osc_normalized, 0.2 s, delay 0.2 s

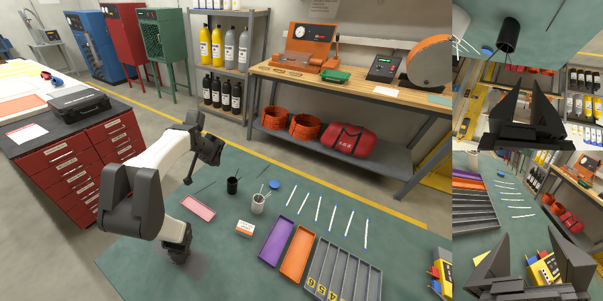R 311 -364 114, 66 69 -30, 71 -43 56, 75. L 356 342 149, 68 -22 -70, 27 96 -3, 24. Camera -86 42 656, 67 38 -64, 49 -87 0

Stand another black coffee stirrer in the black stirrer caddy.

[0.000, 0.000, 0.000, 0.000, 0.000, 0.000, -1.00, 0.001, 0.031, -0.057, 0.072, 0.213, -0.020, 0.37]
